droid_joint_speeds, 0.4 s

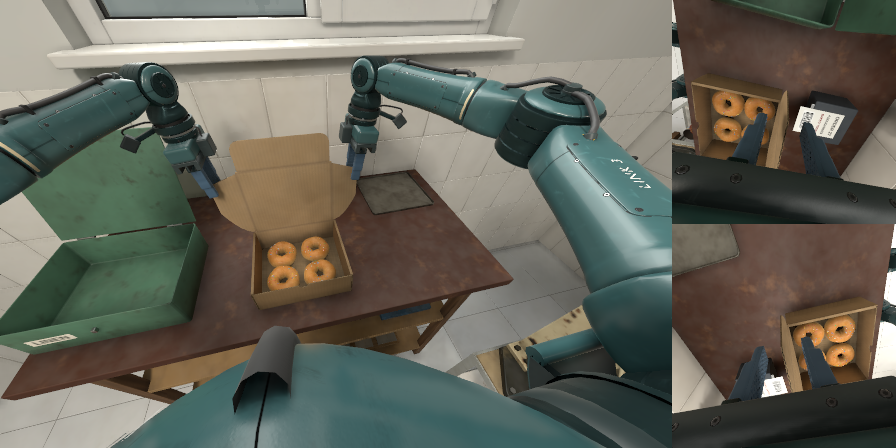R joints 98 26 -94 60 102 -89 -57, 596 -174 246, 0 12 -99, -100 0 0, 40. L joints 92 25 -83 61 93 -94 -54, 594 164 250, 1 -11 -99, 100 0 1, 40. Torso joints 486. Base. Head -13 45. Camera 109 -18 557, 69 -16 -71, -22 -97 0

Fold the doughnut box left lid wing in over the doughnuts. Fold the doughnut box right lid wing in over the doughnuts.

[-0.01, -0.04, 0.00, -0.02, 0.00, 0.01, 0.02, 0.63, -0.01, -0.03, 0.00, -0.01, 0.00, 0.01, 0.02, 0.64, -0.001, 0.000, 0.000, 0.000, 0.00, 0.00]
